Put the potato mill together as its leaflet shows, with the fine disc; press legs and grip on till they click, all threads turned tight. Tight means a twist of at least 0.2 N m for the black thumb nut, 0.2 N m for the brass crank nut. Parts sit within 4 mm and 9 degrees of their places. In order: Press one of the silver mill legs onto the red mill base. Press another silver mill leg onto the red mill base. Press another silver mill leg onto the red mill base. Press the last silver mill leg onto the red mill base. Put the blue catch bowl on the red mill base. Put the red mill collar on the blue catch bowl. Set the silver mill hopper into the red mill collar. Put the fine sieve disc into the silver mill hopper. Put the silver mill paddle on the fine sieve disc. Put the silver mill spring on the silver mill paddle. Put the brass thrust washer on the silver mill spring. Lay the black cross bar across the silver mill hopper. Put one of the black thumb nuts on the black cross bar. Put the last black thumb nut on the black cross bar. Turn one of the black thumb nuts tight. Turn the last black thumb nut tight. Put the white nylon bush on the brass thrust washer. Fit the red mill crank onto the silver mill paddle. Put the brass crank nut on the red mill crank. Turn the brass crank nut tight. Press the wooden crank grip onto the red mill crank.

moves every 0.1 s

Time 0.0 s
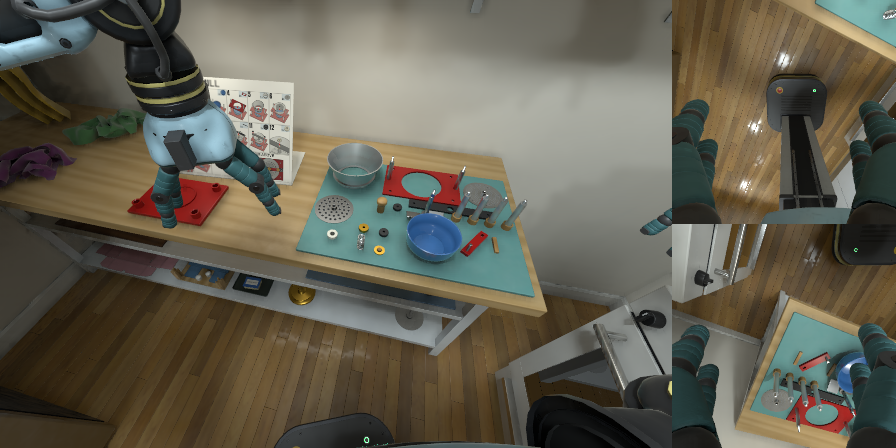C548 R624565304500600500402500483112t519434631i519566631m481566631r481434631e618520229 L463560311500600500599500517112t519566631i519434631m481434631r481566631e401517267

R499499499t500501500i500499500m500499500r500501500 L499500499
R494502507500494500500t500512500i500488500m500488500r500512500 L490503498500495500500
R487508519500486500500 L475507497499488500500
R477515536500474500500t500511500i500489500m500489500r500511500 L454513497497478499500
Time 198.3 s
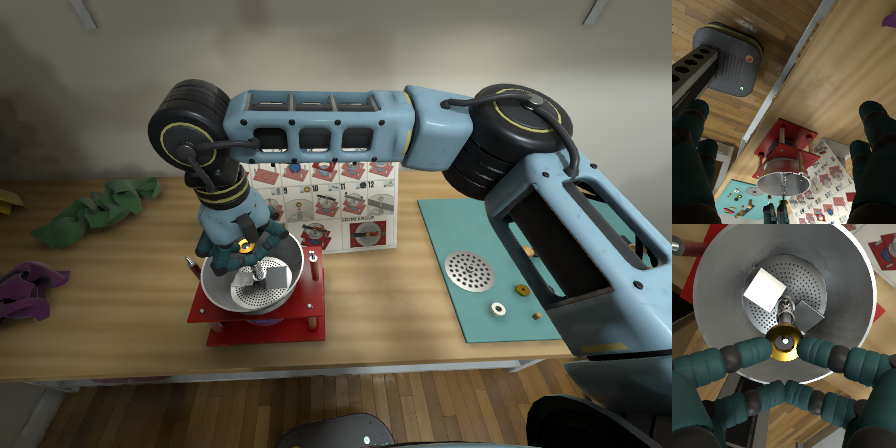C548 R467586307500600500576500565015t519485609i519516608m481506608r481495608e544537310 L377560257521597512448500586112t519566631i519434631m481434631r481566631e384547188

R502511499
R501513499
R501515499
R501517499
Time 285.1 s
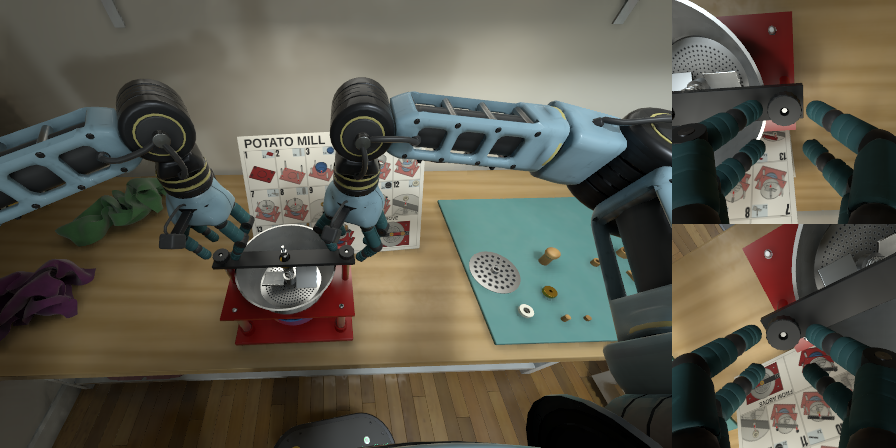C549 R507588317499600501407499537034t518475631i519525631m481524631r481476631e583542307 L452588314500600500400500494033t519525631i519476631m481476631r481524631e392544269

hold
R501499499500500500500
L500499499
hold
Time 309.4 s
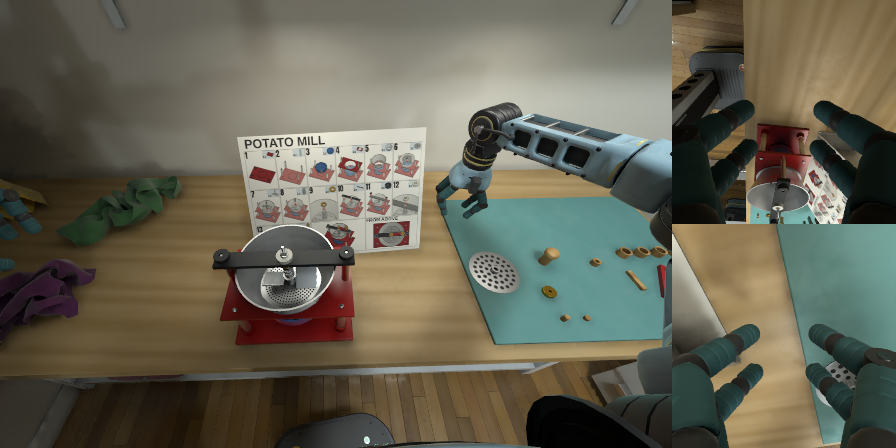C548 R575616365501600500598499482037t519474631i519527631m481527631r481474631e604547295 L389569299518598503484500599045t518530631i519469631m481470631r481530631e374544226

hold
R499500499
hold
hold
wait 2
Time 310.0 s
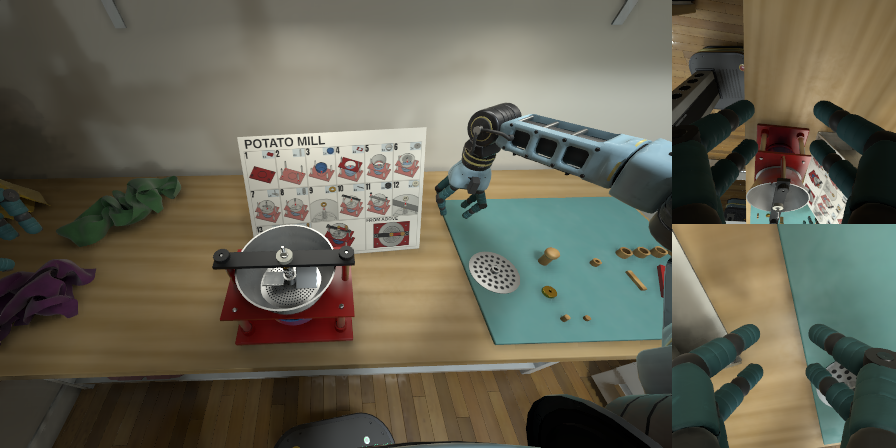C548 R575616365501600500598499482037t519474631i519527631m481527631r481474631e604547295 L389569299518598503484500599045t518530631i519469631m481470631r481530631e374544226

B500494495
B500483485
B499470475
B498459465
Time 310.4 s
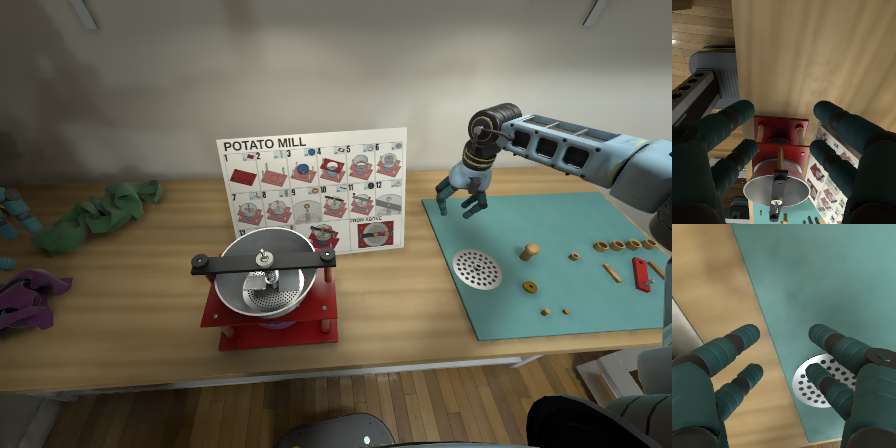C548 R576615365502600500598498482037t519474631i519527631m481527631r481474631e606547296 L390570299518598503483500599045t518530631i519469631m481470631r481530631e377544227

B497449457
R503500499 B497442451
B496438448
B496436446
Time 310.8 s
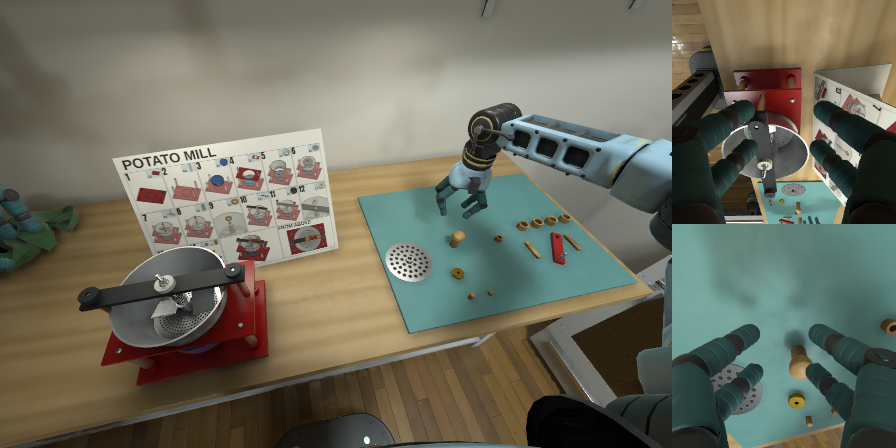C549 R575616365501600500598499482037t519474631i519527631m481527631r481474631e599547296 L390569299518598503484500599045t518530631i519469631m481470631r481530631e371544222

B496436446
B496439448
B496445453
B497454460
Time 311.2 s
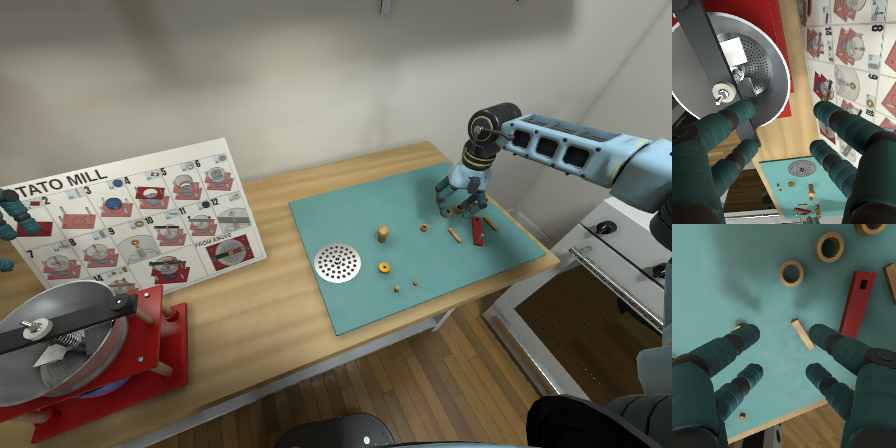C549 R574616365500600500598500482037t519474631i519527631m481527631r481474631e599547296 L389569299517598503484500599045t518530631i519469631m481470631r481530631e370544223

B499464469
B500475479
B500487489
hold
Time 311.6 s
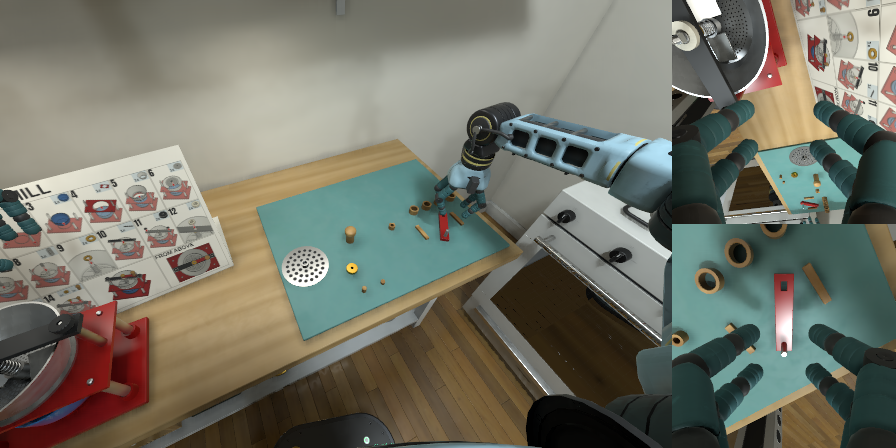C549 R574616365500600500598499482037t519474631i519527631m481527631r481474631e602547295 L389569299517598503484500599045t518530631i519469631m481470631r481530631e373544225

hold
hold
hold
hold
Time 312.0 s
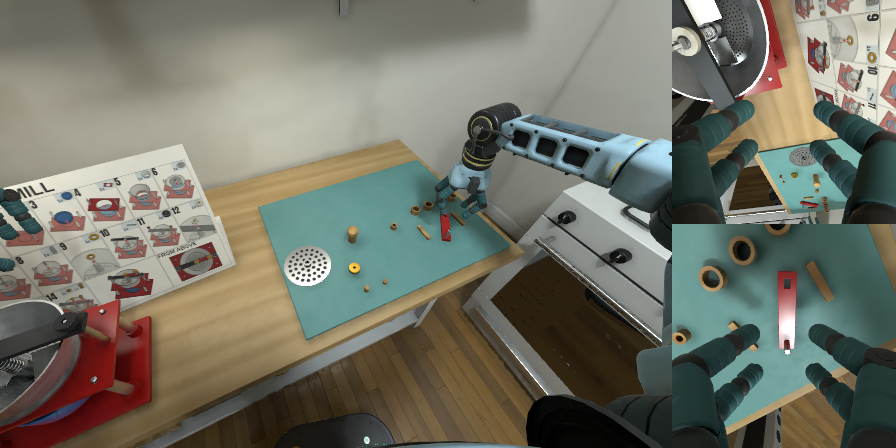C548 R575616365501600500598499482037t519474631i519527631m481527631r481474631e604547296 L390569299518598503484500599045t518530631i519469631m481470631r481530631e375544226

R503513498500501501500t500502500i500498500m500498500r500502500
R503526496t500506499i500493499m500493499r500507499
R503538496500501501500t500501500i500498500m500499500r500501500
R502543497
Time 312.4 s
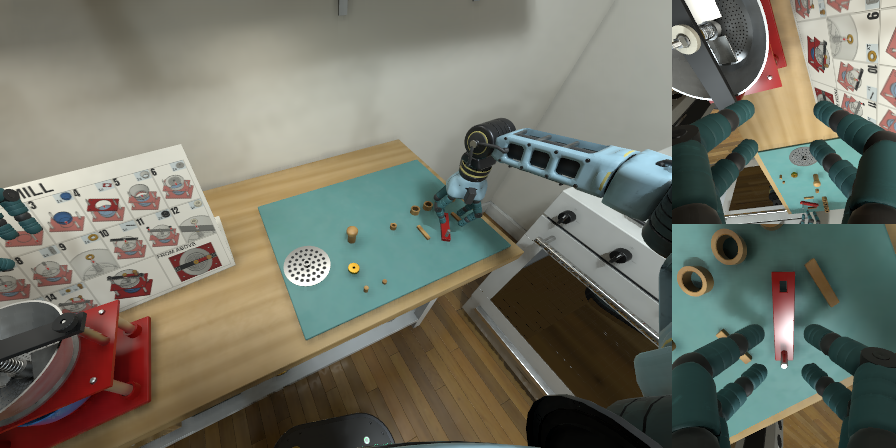C548 R575623364500600499598500481030t519477631i519523631m481523630r481478631e604550296 L389569299518598503484500599045t518530631i519469631m481470631r481530631e374544226

R501539499
R500532499
R500519499
Ri500501500
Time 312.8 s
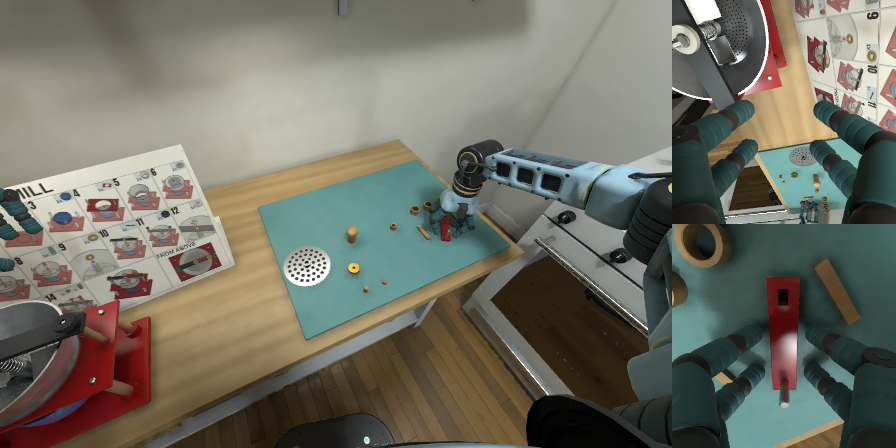C548 R575635365500600500598500480033t519476631i519524631m481525631r481475631e602554297 L389569299518598503484500599045t518530631i519469631m481470631r481530631e374544226

R501503498501500500500t500499500
hold
hold
Rt500505500i500495500m500495500r500505500
Rt500512500i500489500m500489500r500511500
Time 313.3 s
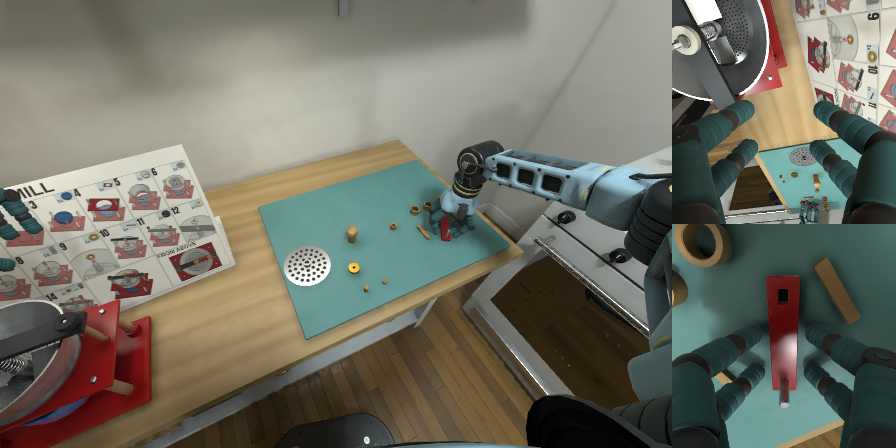C548 R575635365500600500598500480033t519476631i519524631m481525631r481475631e602554297 L389569299518598503484500599045t518530631i519469631m481470631r481530631e374544227

R500502498
Rt500505500i500493500m500490500r500507500
Ri500499500m500501500r500501500
Rt500512495i500481493m500483493r500517493
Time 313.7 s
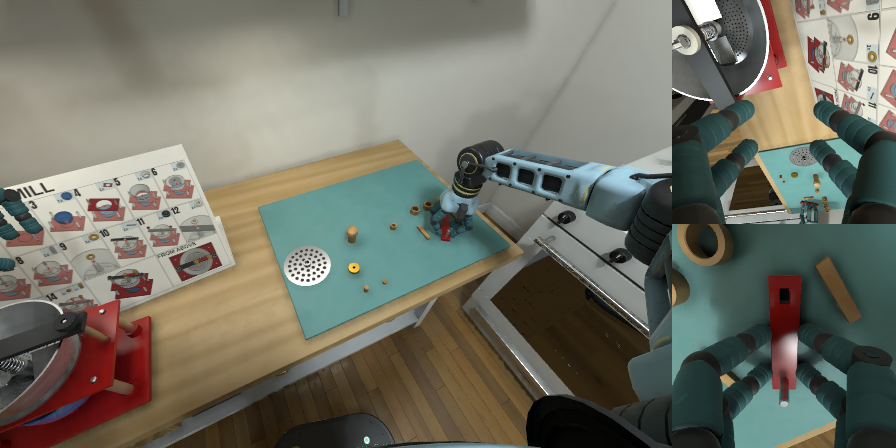C548 R575635365500600500598500481019t519483632i519518631m481518631r481482631e602554297 L389569299518598503484500599045t518530631i519469631m481470631r481530631e374544227

Rt500524488i500466481m500467482r500534481
Rt500531481i500456468m500457470r500543469
R501500498m500458470
R500488498t500529483
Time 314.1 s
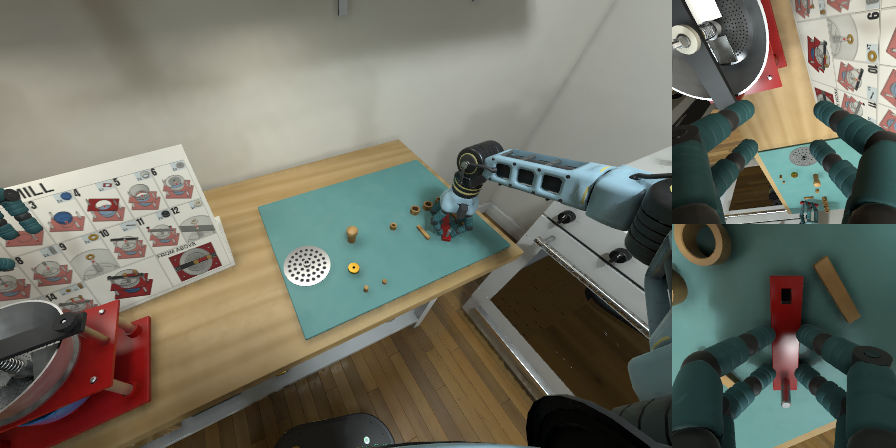C548 R575635364500600500598500481015t519486630i519517631m481517631r481485630e602554297 L389569299518598503484500599045t518530631i519469631m481470631r481530631e374544226

R499471498i500457470r500540471
R495449496500497501500i500457469
R487435491500492500500
R474433484500485500500e504475496
